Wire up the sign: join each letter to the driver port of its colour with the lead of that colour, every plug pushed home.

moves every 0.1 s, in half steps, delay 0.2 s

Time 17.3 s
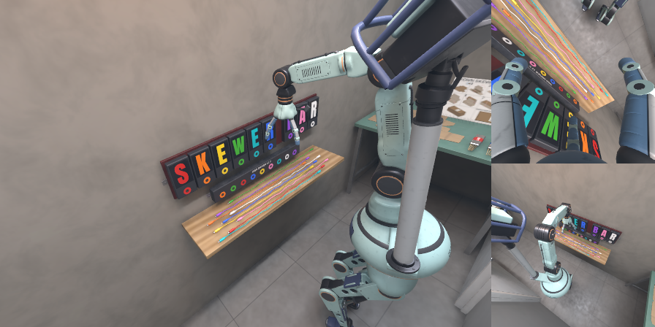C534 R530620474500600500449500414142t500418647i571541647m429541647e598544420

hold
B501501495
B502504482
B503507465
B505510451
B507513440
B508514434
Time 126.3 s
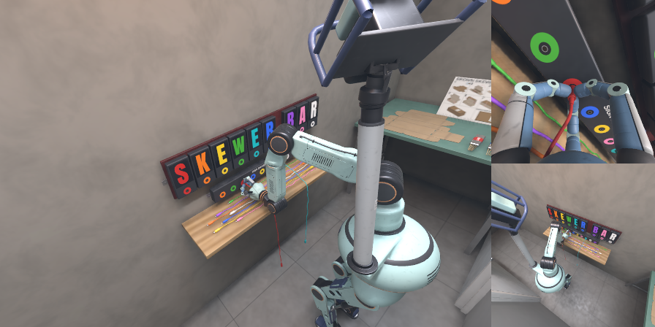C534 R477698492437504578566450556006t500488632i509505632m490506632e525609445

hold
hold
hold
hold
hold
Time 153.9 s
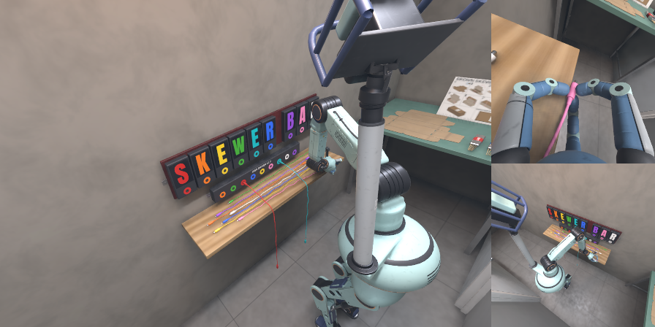C534 R616714539566548557558516420010t500486634i511506634m489506634e576599483

R502484498
R500490498i496498498
R500496500i497499498
hold
hold
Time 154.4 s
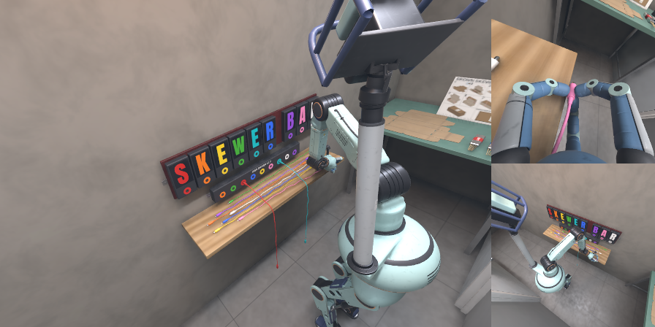C534 R616711539566548558558516420008t500486632i510505632m490506632e577596482

hold
R500490500t500504498i495498497m505496497
R500476502500498498500t500509494i489494492m511493491
R497452506501494496500t500514490i483490485m517489484
R494428511503488496500t500515489i482490483m518489483
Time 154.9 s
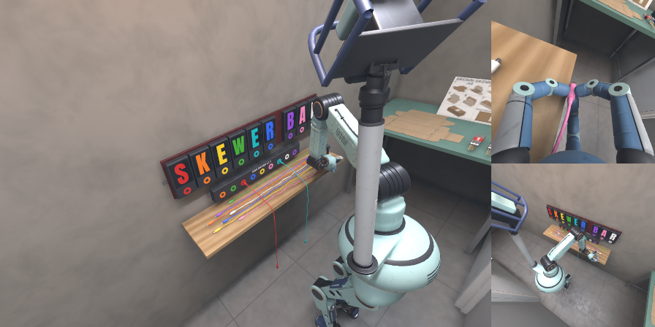C534 R616710539566548558558516420008t500486632i509505632m490506632e577595482

R491410515505486495500t500514490i482490484
R491402519507484493500
R490398521508484491500m518488484
R491400519510484491500t500515489i481489482m519488482
R491400519510484491500t500517487i479488479m521486479
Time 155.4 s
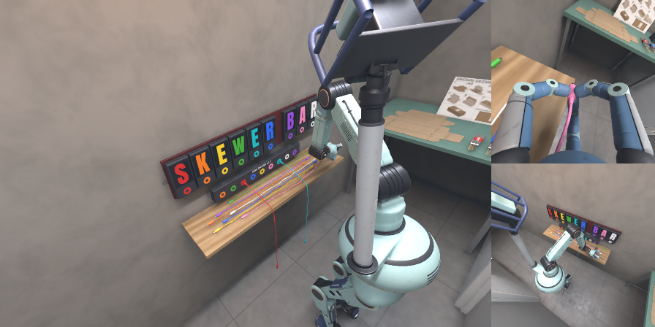C534 R614687543561542567568515429006t500487632i509505632m491506632e579580473

R491398519512484492500t500519485i477487476m523485476
R488398520512484490500t500520484i476486474m524485474
R488400520512486490500
R490398521514486488500
R491400519516486489500
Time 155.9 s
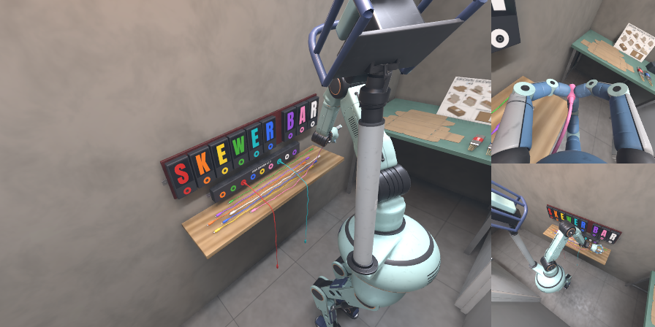C534 R611662549553532578579516440006t500487632i508505632m491505632e584564459

R491400519516488489500
R491396517514490488500
R492398513514492490500
R495398507513496494500
R495394503513498496500
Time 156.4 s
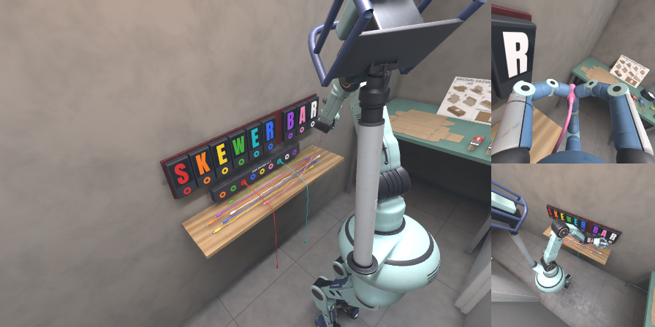C534 R609633554546515587587514452006t500487632i508505632m491505632e588554446

R496398499513500496500t500517486i480488480m521486479
R498396500513500496500t500514489i483490485m518488484
R498394500512500498500
R498398500511500498500m518488483
R496396499513500496500
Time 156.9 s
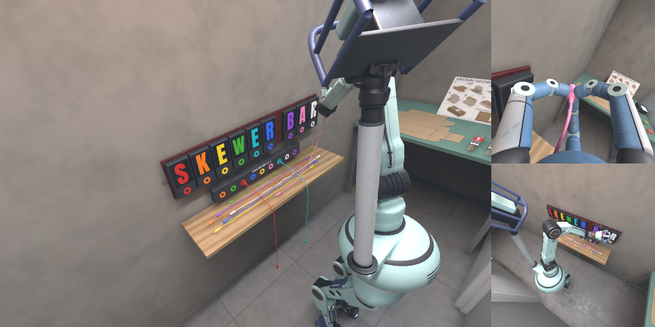C534 R607601555545502589588516456006t500487632i508505632m491505632e591547432

R496396499512500498500
R498398500512500498500t500516487i481488481m520486480
R498400500512500498500t500518485i479487478m522485477
R498408500511500498500t500520483i477486475m524484473
R496424499509500497500
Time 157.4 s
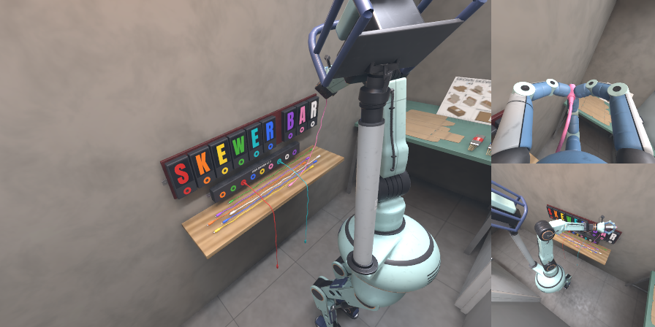C534 R607572555545491589588519457006t500487632i508505632m491505632e594544421

R498442500509500497500
R498452500
R498458500504500499500t500519485i478487478m523485476
R498462500506500499500t500515487i482489483m519487481
R498462500506500499500t500514489i483490485m518488483
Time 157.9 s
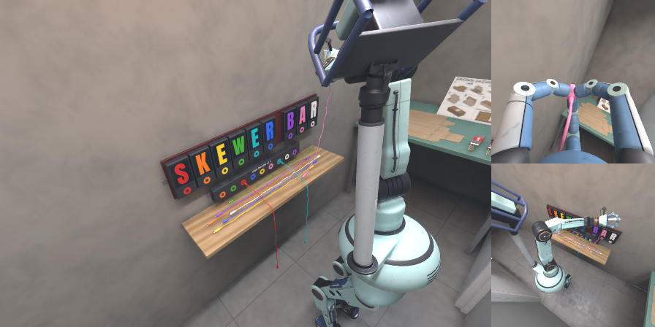C534 R606555555545485588589520458006t500487632i509505632m491505632e594543416

R500462500504500499500
R500462500504500499500
R498464500504500499500
R498466500504500499500
R500474500504500499500
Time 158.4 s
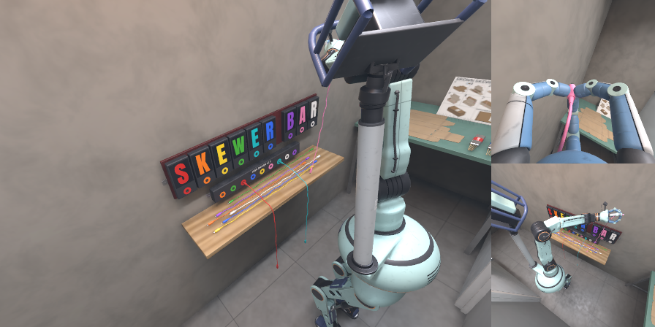C534 R606543555545480587589521459006t500487632i508505632m491505632e595543415

R500482500
hold
R500498500
hold
hold
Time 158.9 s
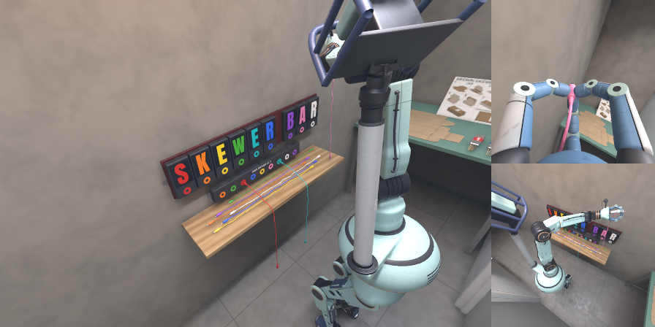C534 R606538555545477587589521460006t500487632i508505632m491505632e595543415

hold
hold
hold
R494500487502500500500
R487500469502502502500
